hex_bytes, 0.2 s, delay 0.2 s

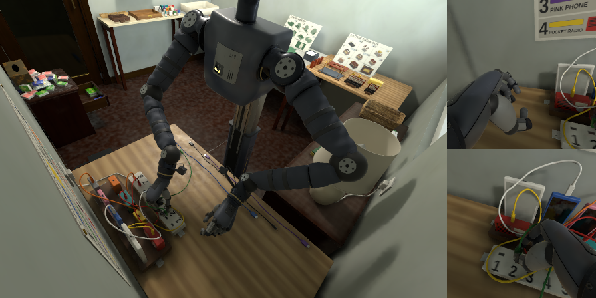R -135 778 387, 31 88 -35, -74 -1 -67, 0, tips 15 35 124, 17 54 126, 7 45 63, -10 42 56, -22 42 51. L 13 712 306, -63 75 -18, 16 35 92, 18, tips 17 -24 107, 17 -70 108, 6 -44 74, -10 -40 66, -21 -39 60. Base. Camera 856, 9 72 69, 99 -12 0

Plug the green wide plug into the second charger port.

800800800800800800FFF8008008008008008008008008008008008008008008008008008008147FD813D03800800800800800800800800800800800800800800800800800800
